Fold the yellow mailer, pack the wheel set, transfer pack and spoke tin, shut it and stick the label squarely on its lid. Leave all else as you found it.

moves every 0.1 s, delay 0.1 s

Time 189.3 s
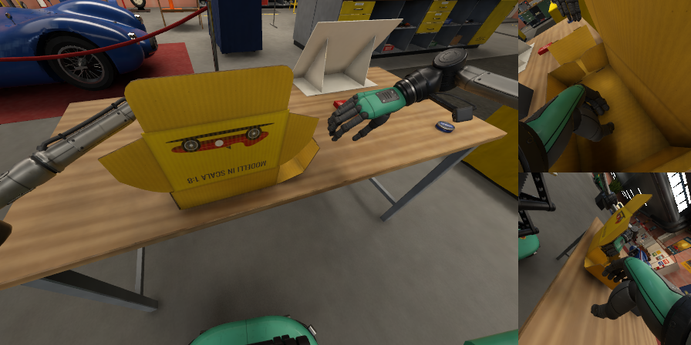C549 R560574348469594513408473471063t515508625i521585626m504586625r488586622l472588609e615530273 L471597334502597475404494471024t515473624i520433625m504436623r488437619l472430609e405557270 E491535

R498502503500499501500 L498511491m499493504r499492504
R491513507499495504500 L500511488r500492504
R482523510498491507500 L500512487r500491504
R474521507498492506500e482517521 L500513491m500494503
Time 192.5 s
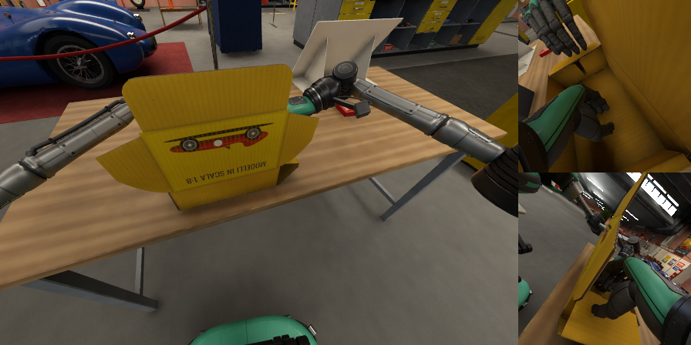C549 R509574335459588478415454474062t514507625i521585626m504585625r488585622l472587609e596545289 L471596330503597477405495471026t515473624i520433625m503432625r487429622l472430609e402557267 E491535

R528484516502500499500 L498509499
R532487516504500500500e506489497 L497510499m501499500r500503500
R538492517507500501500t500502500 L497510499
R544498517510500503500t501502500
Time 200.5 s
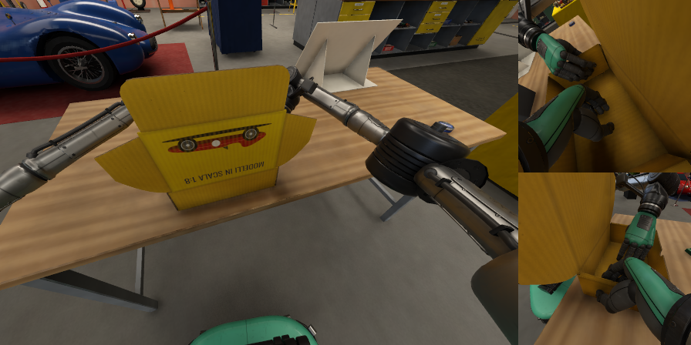C549 R510591338517583446405498468011t519536621i522560624m504563623r488564620l473565609e560547302 L472596331503598478405497470025t515473624i520433625m504433625r487432622l472430609e402558268 E491535

hold
R502510501t500524490i499487496m500494498r500498500l499500500
hold
hold
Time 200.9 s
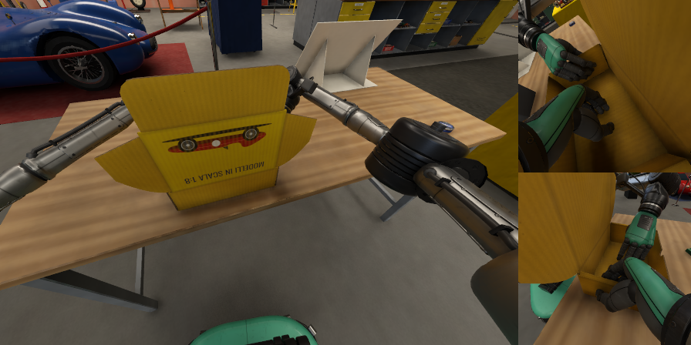C549 R510591339517583446405498468009t519537622i521560624m504562624r488563621l473563609e560547302 L471596331503598478405497470025t515473624i520433625m504433625r487432622l472430609e402558268 E491535

hold
R501512500t499521491i499488495r500498500
R501515500t498517493i499490496m500496498 Lr500499501
R501518500t498514495i499492497m500497499r500499500 Lm500493503
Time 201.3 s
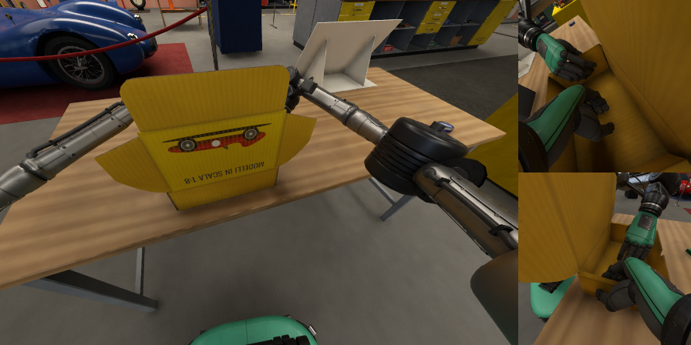C549 R510591339517583447406498467008t520538622i521560624m504561624r488562621l472563609e559547302 L471596331503598478405496470025t515473624i520433625m504433625r487432622l472430609e402558268 E491535

R500520500t497512496i499493498r500499500
Rt497511496i499494498m500498500 Lr500500501
R501518500t497511496i499495498m500499500
Rt496511496i500497498
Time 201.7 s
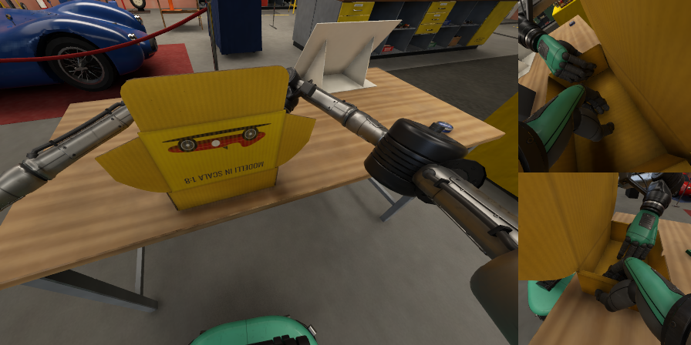C549 R510592339517585450406499466008t521536622i521558624m504559623r488562621l472563609e559548303 L471596332503598479405496470025t515473624i520433625m504433625r487432622l472430609e402558268 E491535

Rt496510497i500497499
R502515499t496514495i500495499m500499500r500499500
R502514499t498526488i499489496m500496498r500497499l501500500 Lm500494503
R502512499t499531484i499486494m500494497r500497499l501499500 Lr500500501
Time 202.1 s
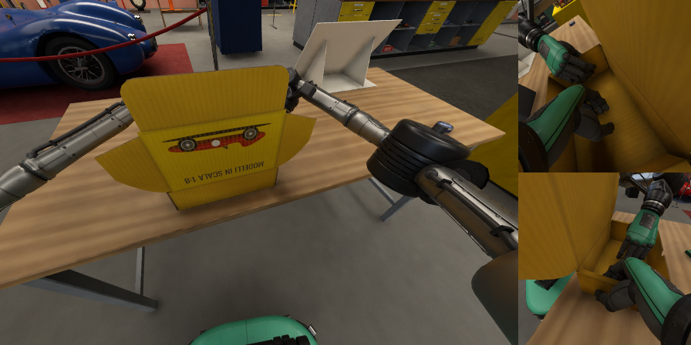C549 R510592339517585451406499466007t521536622i521557623m504559623r488561621l472563609e560548302 L471596332503598479405496470025t515473624i520433625m504433625r487432622l472430609e402558268 E491535

R502510499t500533484i499485494m500493498r500497499
R501509499t500532484i500485494 Lr500500501
Rt500532483
Rr500499500
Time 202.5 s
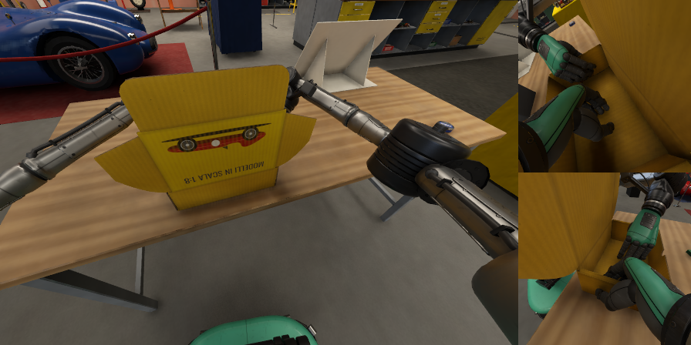C549 R510592339518585450406500466003t520538622i521556623m504556623r488558620l472562609e560548302 L471596331503598478405496470025t515473624i520433625m504433625r488433622l472430609e402558268 E491535

hold
Rr500499500 Lm500493503
R501510499t500530485i498487494
R500512499t499526487i498489495m500497498
R500515499t499524489i499490496m500498499
R499518499t498522490i500491496r500500501
R499520498t498521491i500492496
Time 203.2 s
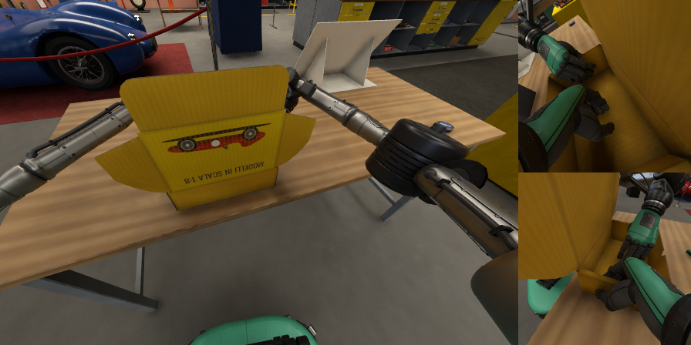C549 R510592339518585450406499466004t521537622i521556623m504556623r488557620l472562609e560548302 L471596332503598479405496470025t515473624i520433625m504433625r488433622l472430609e402558268 E491535

R500520498t497520492i499493497m500499500
R500520498t497520492r500499500
Rt497519493i499494498
Lr500499500
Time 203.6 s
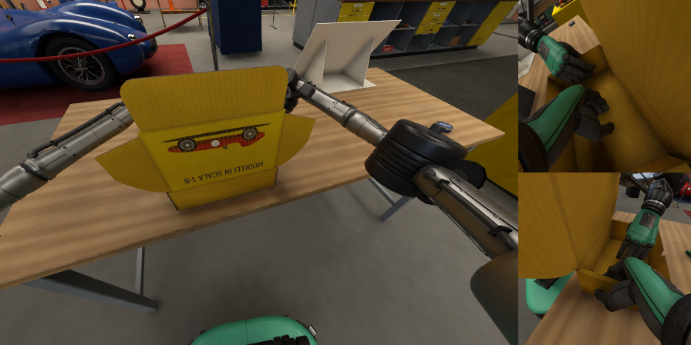C549 R509593340517586451406499466004t522536622i521555623m504556623r488557621l472562609e559548303 L471596332503598479405496470025t515473624i520433625m504433626r487433622l472430609e402558268 E491535

Rt496519493r500499500 Lm499494503
Lr500498500
Rt493489500i499505500m501491495r501491496l500505501
Rt494489500
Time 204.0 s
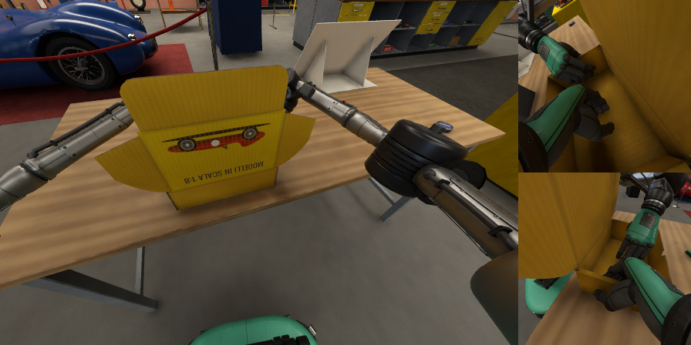C549 R509593340517586451406499466005t522536623i521555623m504556623r488556621l472562609e560548303 L471596331503598478405496470026t515473624i520433625m504433625r487433622l472430609e402558268 E491535

Rt495489500m501491495r501491495
Rt498491500i500505500m500491495r501491495
Rt499499500i501505500m500492495
Rt500503500r501491495 Lm500495502
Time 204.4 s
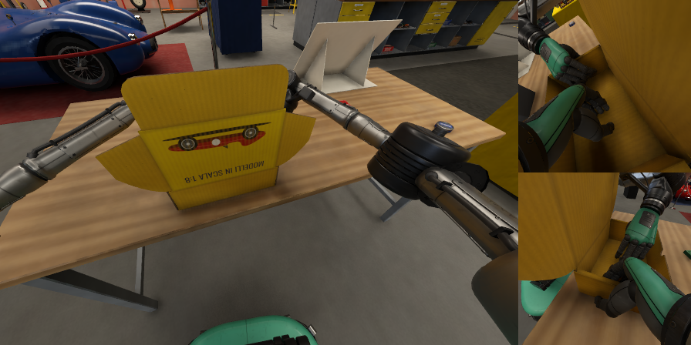C549 R508594339514586452405498468019t515522623i520561623m505550620r489549618l472567610e561549302 L472596331503598478405497470026t515473624i520433625m504432626r488432622l472430609e402558268 E491535

Lm500496502
hold
Lr499500500
hold
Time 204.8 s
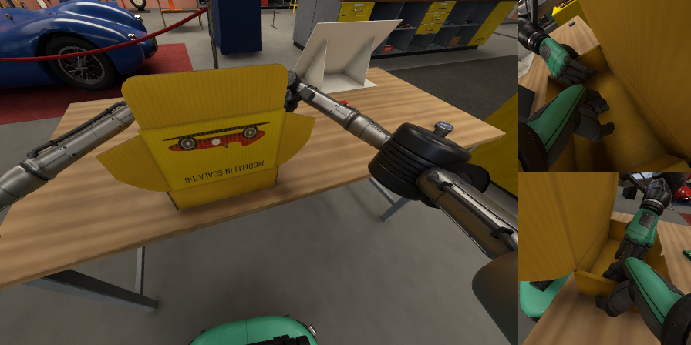C549 R508594339514586452405497468016t516525623i521564623m506549620r489548618l472567610e562549302 L472596331503598478405497470026t515473624i520433625m504432625r488432622l472430609e402558268 E491535

Lm500497503r500501501
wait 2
Rt501500500m500497498r500496498
Rt500501500m500499500r500499500 Lm500497502
Rt500499500i500501500m500501500r500501500l500501500
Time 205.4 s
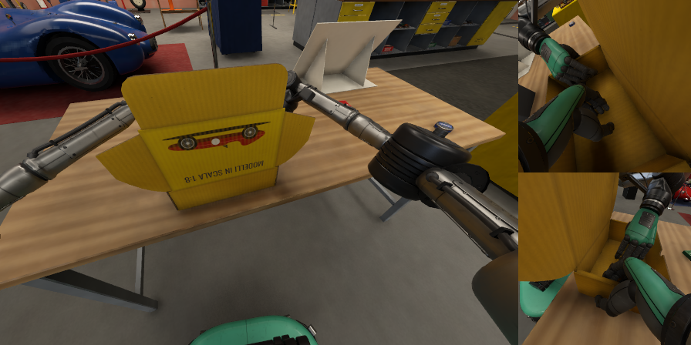C549 R508594339514586452405497468016t516526623i521564623m506549620r489549618l472567610e562549302 L472596331503598478405497470026t515473624i520433625m504433626r487433622l472430609e402558268 E491535

Rt500498500i500502500m500501500r500501499l500502500
Rt500496500i500503500m500502499r500502499l500503500 Lr500499500
Rt500496500i500503500m500502499r500502500l500504500
Rt500491501i500510502m500512502r500516502l501512500
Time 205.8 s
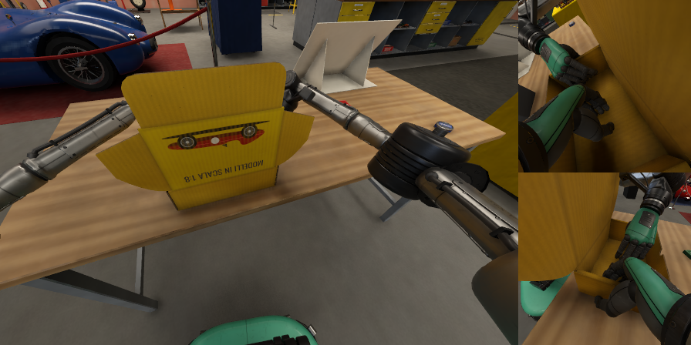C549 R508594339515586452405498468020t516524623i521566623m506552621r489551618l471569610e561549302 L472596331503598478405497470025t515473624i520433625m504433626r488433622l472430609e402558268 E491535

Rt499487501i500517502m500525504r500522503l501516500 Lr500499500
Rt499487501i500517501m499528504r500525503
Rt500493500i500510500m499520502r499515502 Lm499497502
Ri500502500m499509501r499512500l501503499
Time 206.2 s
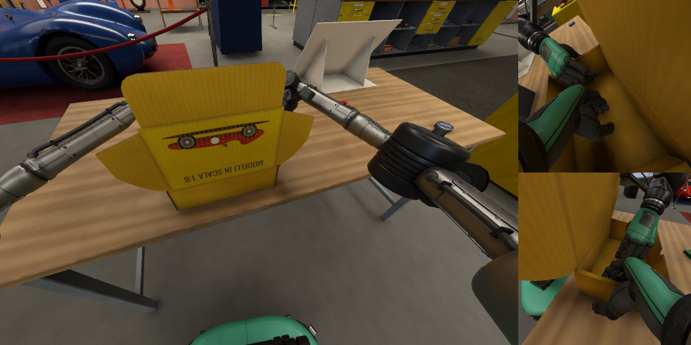C549 R509594340515586452405498467054t515511624i521583625m506576624r489574621l472585610e561549302 L472596331503598478405496470025t515473624i520433625m504433625r488433621l472430609e402558268 E491535

Rm499503500
Rm499501500l500502500
hold
hold
